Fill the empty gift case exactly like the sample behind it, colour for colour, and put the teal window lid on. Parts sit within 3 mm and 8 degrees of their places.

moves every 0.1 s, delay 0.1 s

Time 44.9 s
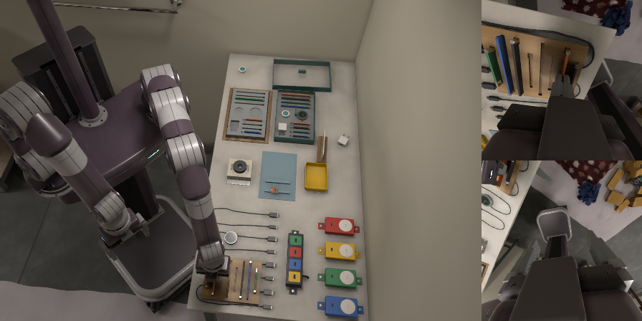C557 R426779357499600501424500435094e396666380 L485826350500600500401500511003e470713387

L500474498
L500483499
L501492501500499501500
L502498504500498500500
L503501515500495500500
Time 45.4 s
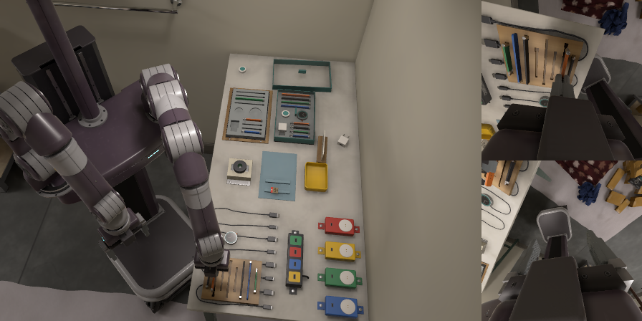C557 R426779357499600501424500435094e396666380 L485816351500600500400500510003e470705389

L504501530500492500500
L506500544501489500500
L508500554501487500500
L509501559501486500500
L509501561501485500500
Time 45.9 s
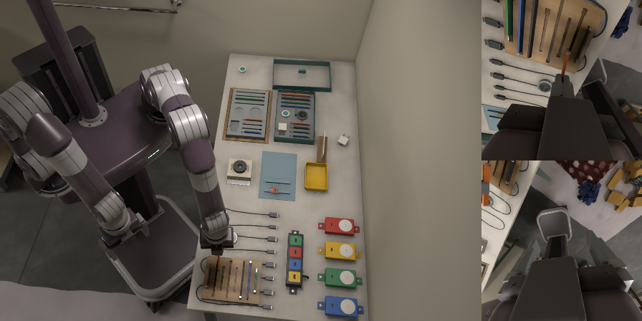C557 R426779357499600501424500435094e396666380 L488816372500600499400500491003e476696398

L509501561501485500500
L509501561501486500500
L509501561502486500500
L509500561502485500500
L509500561501485500500
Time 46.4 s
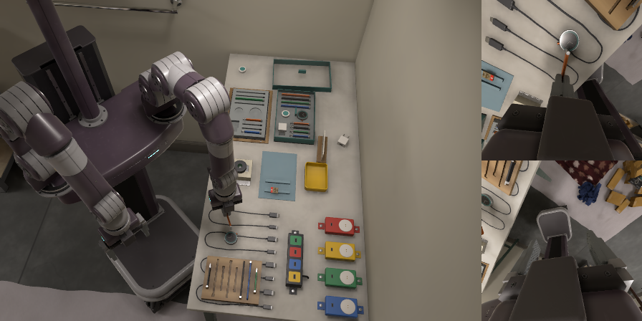C557 R426779357499600501424500435094e396666380 L494816406500600499406500465003e489690413

L509501561501486500500
L509501561501486500500
L509501560501486499500
Re499500504 L509501560502485499500e528502562
L509501561502485500500
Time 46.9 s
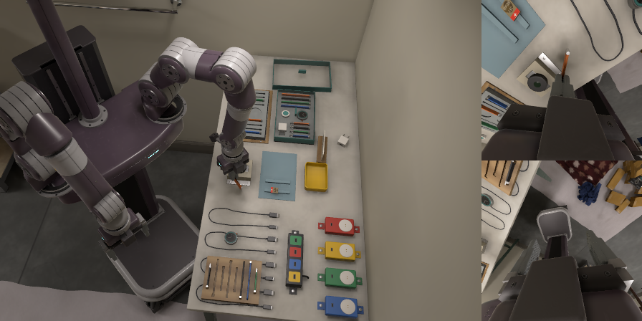C557 R426779357499600501424500435094e396666380 L498816436500600499417499444003e501690433

L509501561502486500500
L509501561502486500500
L509500561502485500500
L510500561501485500500
L510501561501485500500
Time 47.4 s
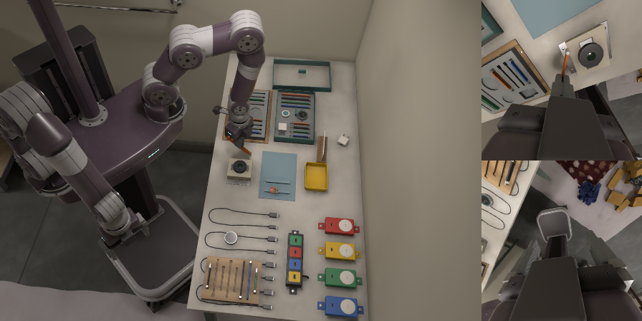C557 R426779357499600501424500435094e396666380 L504816473500600499438499421003e506689475

L510501561502486500500
L510500561502486500500
Re499497504 L511500562501485500500e479508541
L510501562501485500500
L510500562501486500500
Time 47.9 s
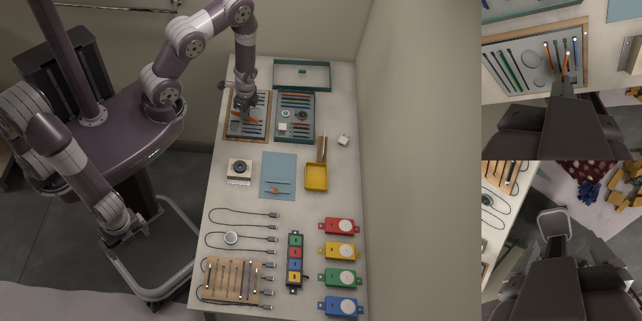C557 R426780357499600501424500435094e396666380 L509817506500600499462499408003e497692498

L510499561501486500500
L509500559501486500500
L508502551502487500500
L506504538502490500500
L504509523501494500500
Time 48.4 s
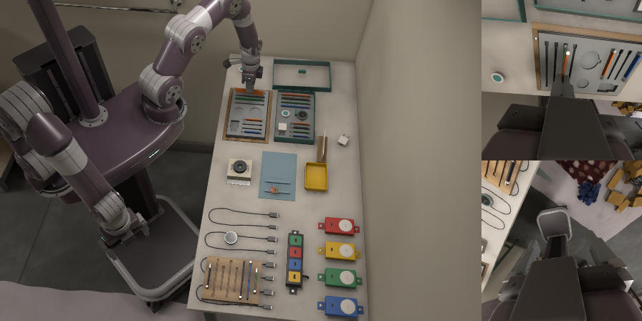C557 R426779357499600501424500435094e396666380 L514817536500600499485499401003e492699511

L502516510
L501518502
L501514499
L500508498
hold
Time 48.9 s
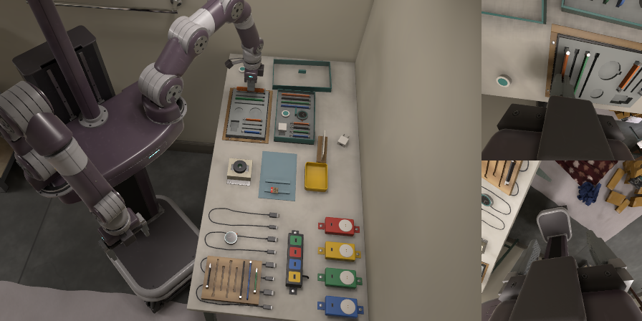C557 R426779357499600501424500435094e396666380 L515825541500600500489500401003e494706514

hold
hold
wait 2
L500498499
hold
hold
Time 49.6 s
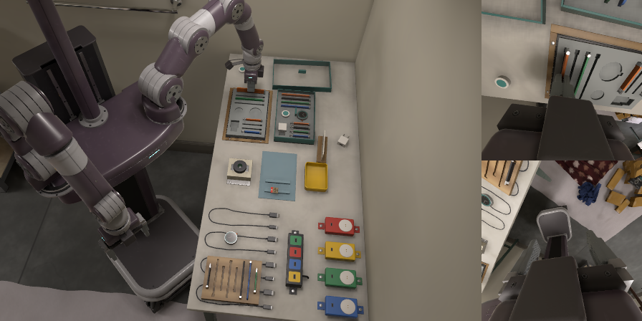C557 R426779357499600501424500435094e396666380 L515824541500600500489500401003e494705514

hold
hold
L499501498500499500500
hold
L499502499
L499503499
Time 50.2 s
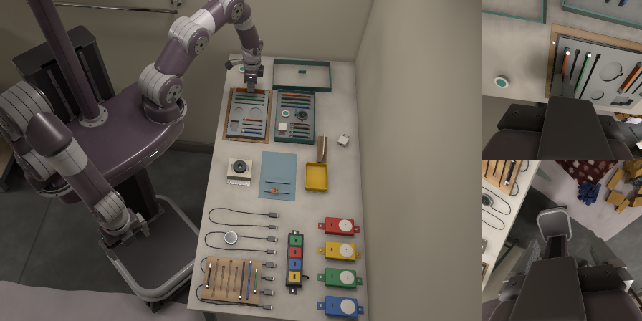C557 R426779357499600501424500435094e396666380 L515825541500600500490500401003e493706514

L499504498
L500504498
L500504498
L500504498
L500505499
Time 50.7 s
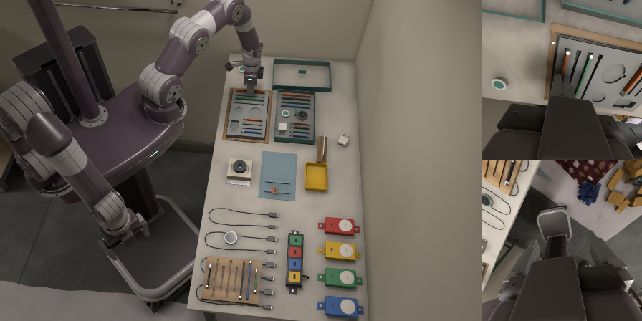C557 R426779357499600501424500435094e396666380 L515828541500600500490500401003e494708515

L500504499
hold
L499500498
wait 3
L500500498500500500510
L500500498500500500507
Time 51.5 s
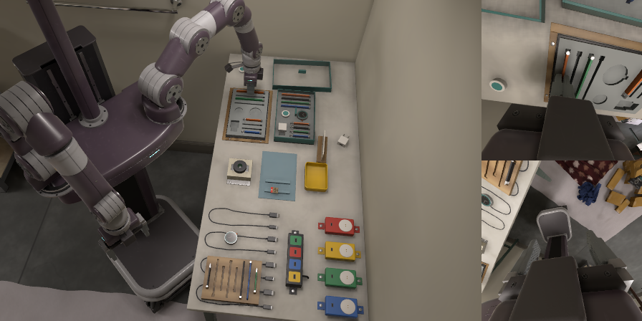C557 R426779357499600501424500435094e396666380 L515829541500600500490500401003e494709515

hold
hold
L499498499
L499494499
L500489498
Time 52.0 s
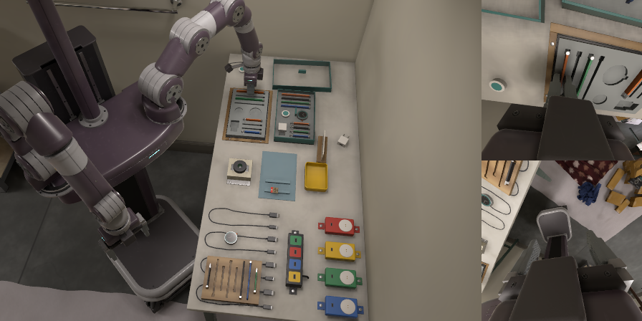C557 R426779357499600501424500435094e396666380 L514828541500600499490499401010e494708515

L500482495501501500500
L500478491501502500500
L499483479500505500500
L499493465500509500500
L498498451500512500500
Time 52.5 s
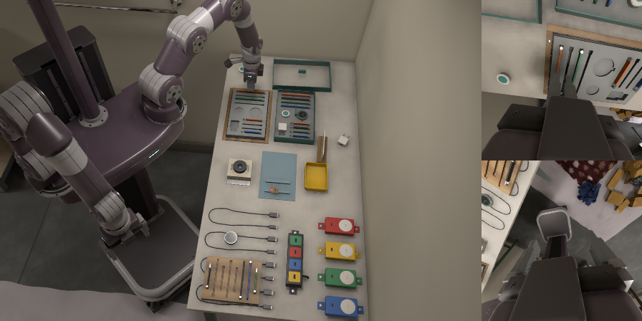C557 R426779357499600500424500435094e396666380 L514820535500600500484500401010e494699509

L498500442500513501500
L497500437500514501500
L497500436499515500500
L497500436499515500500
L497500436500514500500
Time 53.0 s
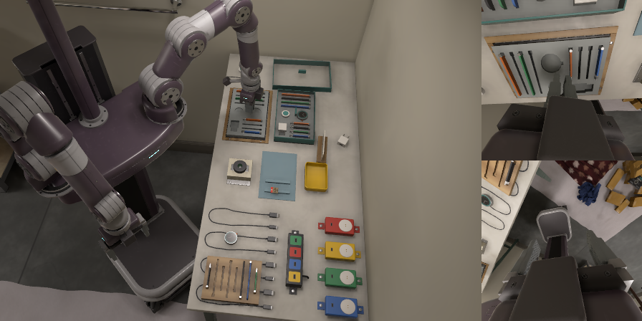C557 R426779357499600500424500435094e396666380 L513820504500600500459500409010e501694492

L498500436500514501500
L499500437500514501500e515500455
Re500498503 L500499437500514501500e513500452
L499499436500515500500e509500449
L498501436500515500500e505502448
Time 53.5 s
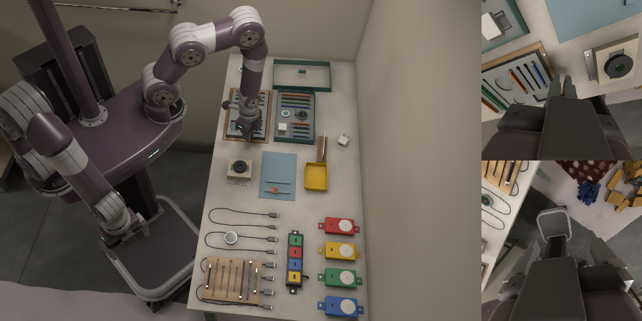C557 R426780357499600500424500435094e396665380 L511819470500600500437500422010e509693464

L498501436499514500500e500502447
L498500437499514500500e495501450
L499500437499515500500e490501451
L499501436499515500500
Re499498504 L499501436499513500500e480504459
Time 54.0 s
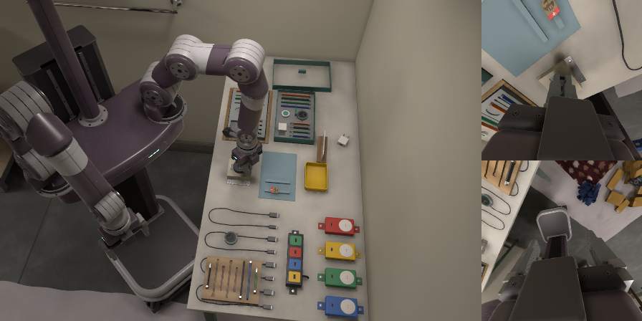C557 R426780357499600500424500435094e396666380 L509820436499600500418500443010e504693433

Re500497503 L499501437500513499500e476505465
L499501437500515499500
L499500434500515500500
L498501434500514501500
L498501433499514500500
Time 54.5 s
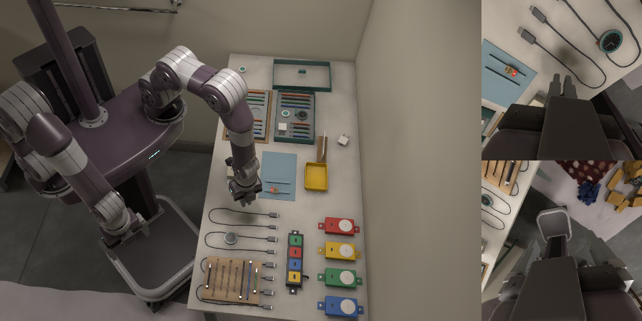C557 R426779357499600500424500435094e396665380 L508819403500600501406500466010e492697413

L498501434499515500500
L498501434499515500500
L498501435499514501500
L498501435499514501500
L499501438499514500500
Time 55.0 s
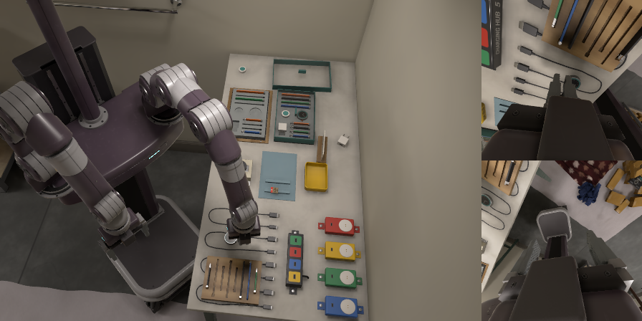C557 R426779357499600500424500435094e396665380 L506819369500600501400500492010e484707398

L499501447499513500500
L499502458499510500500
L500502473499506500500
L501502486499503500500
L501505494
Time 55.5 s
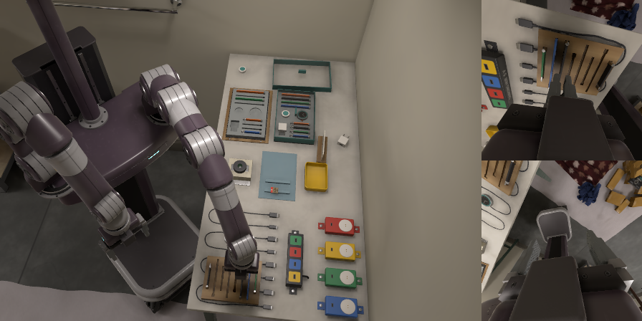C557 R426779357499600500424500435094e396665380 L506819348500600501401500510010e481717391

L500510498
L500511498
L500510498
hold
L500503498
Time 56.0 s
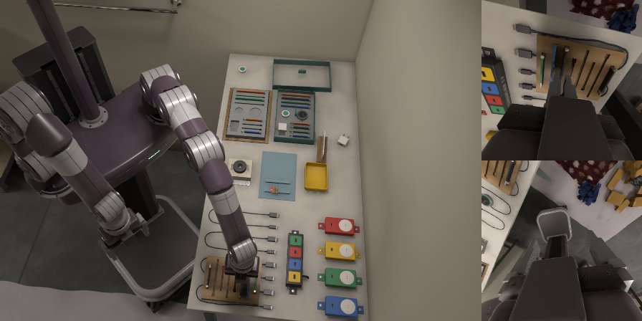C557 R426779357499600501424500435094e396665380 L505824348500600500401500511010e481720391

hold
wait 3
L501502498
hold
hold
hold
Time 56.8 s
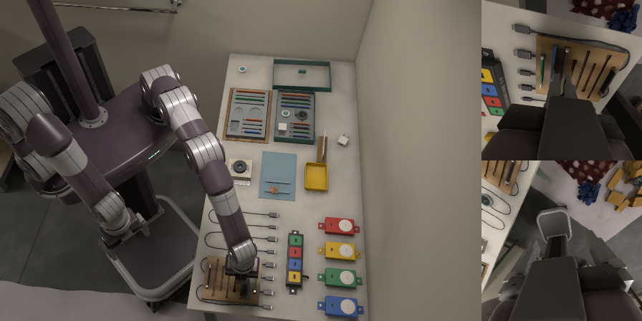C557 R426779357499600501424500435094e396665380 L506824348500600500401500510010e481721390

L500503499
L500505499
L500508498
L500511498
L500510499
L501506499
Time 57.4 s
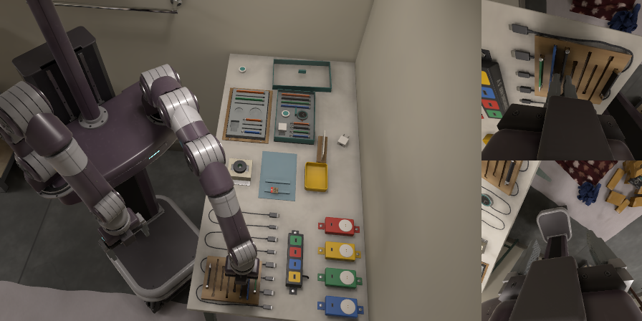C557 R426779357499600501424500435094e396665380 L506827348500600500401500511010e481724390

hold
L500502498500500500490
hold
hold
hold
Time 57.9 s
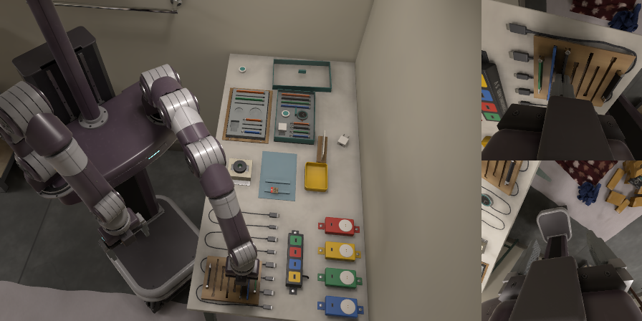C557 R426779357499600501424500435094e396665380 L506828348500600500401500511003e482724390

L500500499
L500496499
L500491498
L500480498
L500473498
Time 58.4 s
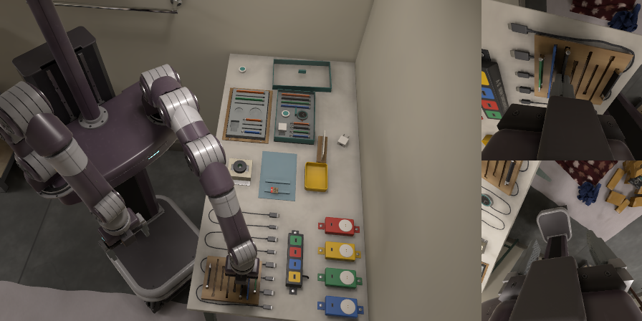C557 R426779357499600501424500435094e396665380 L506825348500600500401500510003e481720391

L500477498
L500487499
L501495502500499500500
L501499507500497500500
L501501520501494500500
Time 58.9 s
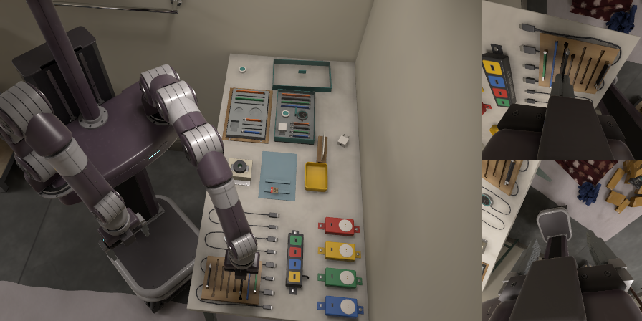C557 R426779357499600501424500435094e396665380 L506816349500600499400500509003e481713393

L502501534501490500500
L502501547500488500500
L502500556501486500500
L502500560501485501500
L502501561501485501500
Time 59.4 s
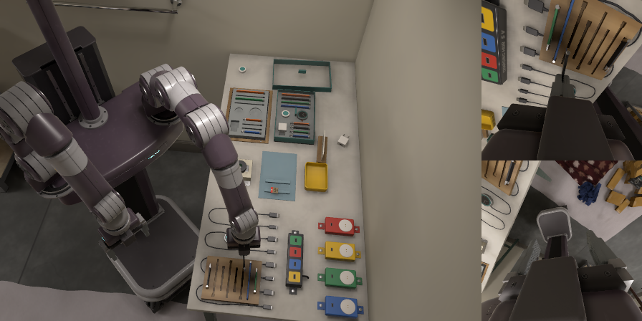C557 R426779357499600501424500435094e396665380 L507816372500600499401500489003e485700403

L502501560501486500500
L502501560501486500500
L502501561502485500500
L502500561502485500500e519489534
Re499499505 L502500560501486500500e522491536
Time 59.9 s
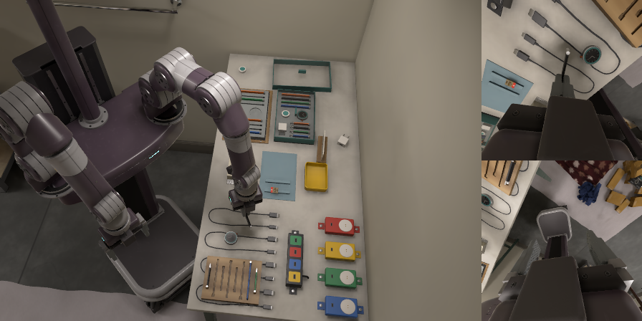C557 R426779357499600501424500435094e397665379 L508816406500600499407499462003e493693419

L503501560501486500500e521494541
L502501561501485500500
L502500561501485500500
L502501561501485500500
L502501561501485500500
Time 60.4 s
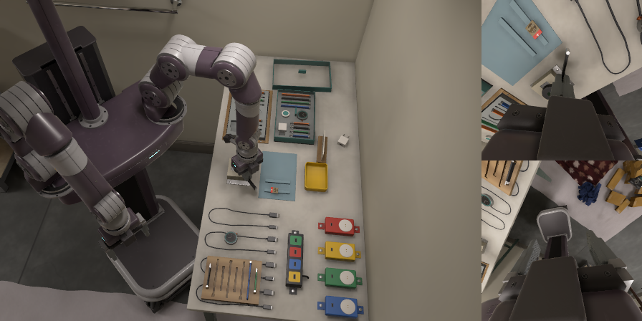C557 R426779357499600501424500435094e396666380 L510816439500600499421499439003e503690443

L502501560501486500500
L503500560501486500500
L503500560501485500500
L503500561501485500500
L504500561501485500500
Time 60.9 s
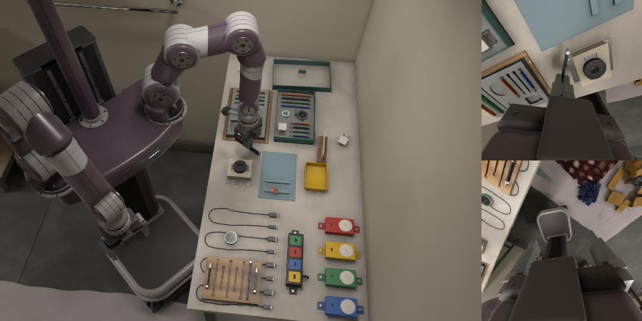C557 R426779357499600501424500435094e396666380 L511817472500600499441499420003e504690472

L504500561501485500500
L505499561501486500500
L504499562501486500500
L503500562501485500500
L503501562501485500500
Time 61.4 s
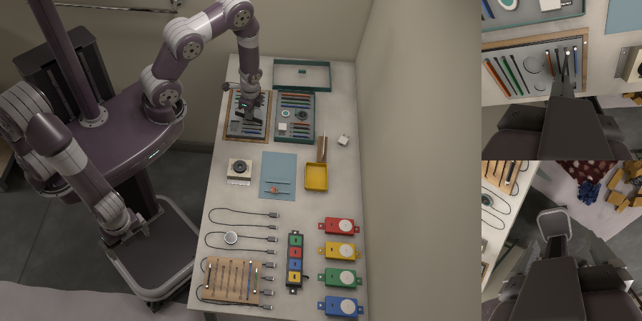C557 R426779357499600501424500435094e396666380 L513816505500600499464499407003e497692496

L503500559501486500500
L503500555502487500500
L502503543502489500500
L501506529501492500500
L501513515
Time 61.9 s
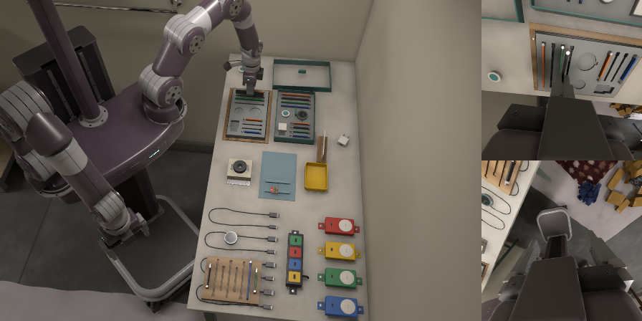C557 R426779357499600501424500435094e396666380 L514818533500600499487499401003e492698509

L501518505501498500500
L501516500
L500510498
L500504498
hold
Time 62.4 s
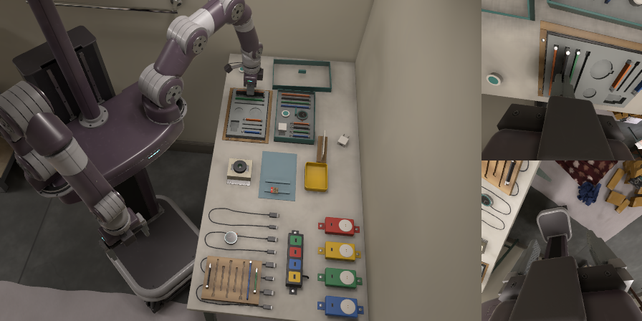C557 R426779357499600501424500435094e396666380 L514825536500600500490500401003e494704511

hold
hold
hold
L500498499
hold
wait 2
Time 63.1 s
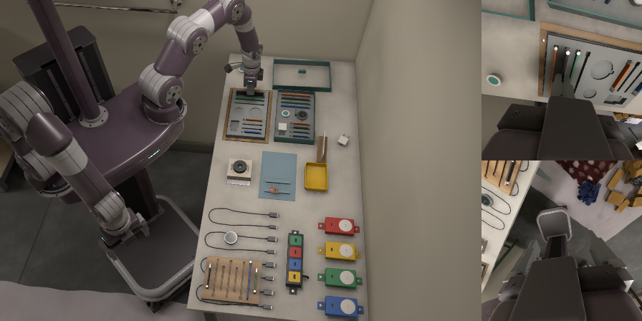C557 R426779357499600501424500435094e396666380 L514824536500600500490500401003e494704511

L499500499
L499501499
L499502498
L499503498
L499503498
L500504499
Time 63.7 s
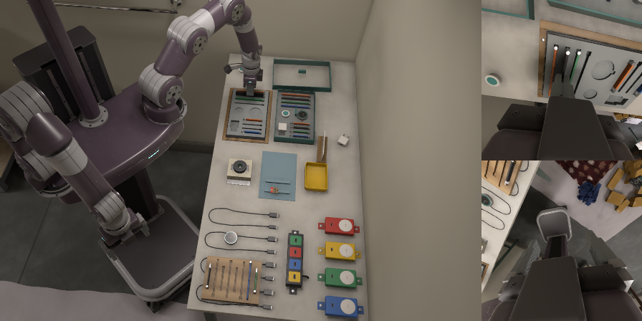C557 R426779357499600501424500435094e396666380 L514825536500600500490500401003e494705512

L500505499
L500505498
L500505498
L500504498
L499503499
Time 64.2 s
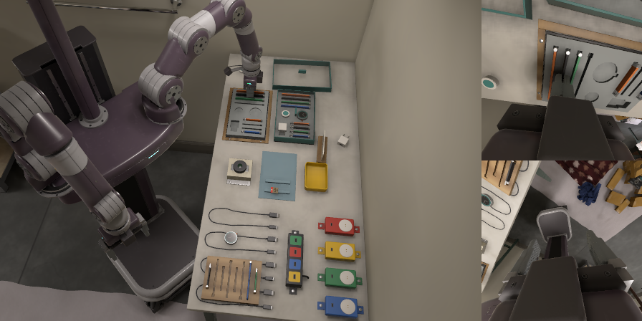C557 R426779357499600501424500435094e396666380 L514828536500600500490500401003e495707512

hold
L500500498
L500500498
hold
L500500498500500500510
L500500498500500500507
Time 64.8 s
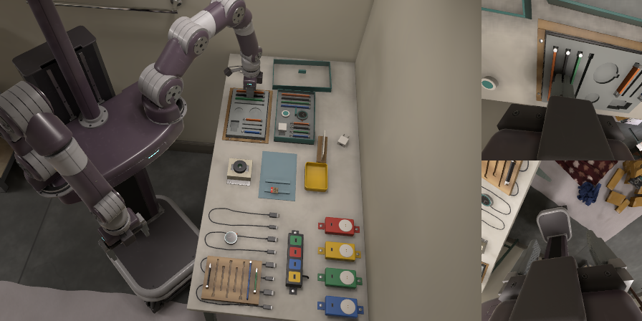C557 R426779357499600501424500435094e396666380 L514829536500600500490500401013e495708512

hold
hold
L499497499
L499492499
L500485497500501500500
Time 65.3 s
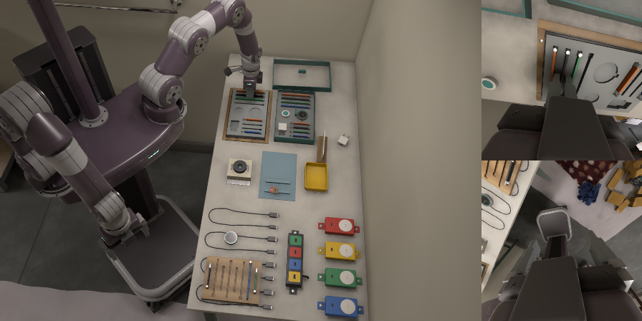C557 R426779357499600501424500435094e396666380 L514827536500600500490500401010e494706512

L500478495
L497480486500503500500
L495488474500507500500
L493496460500510500500
L492499448500513500500
